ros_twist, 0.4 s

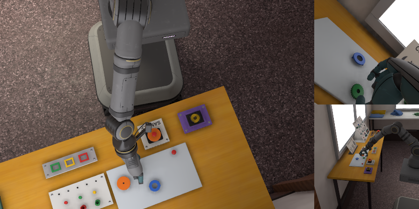R 599 -73 25, 0 4 -100, 100 4 0, 22, tips 13 15 91, 14 63 91, 6 37 62. Camera 716 -51 1269, -24 6 -97, 19 98 1

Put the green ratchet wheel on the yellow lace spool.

twist: {linear: {x: 0.000, y: 0.001, z: -0.035}, angular: {x: 0.00, y: 0.00, z: 0.00}}
gripper: {position: 0.020}
thumb: {thumb_x: 0.000, thumb_y: 0.000, thumb_z: 0.000}
index: {index_x: 0.000, index_y: 0.003, index_z: 0.000}
middle: {middle_x: -0.003, middle_y: 0.000, middle_z: 0.001}
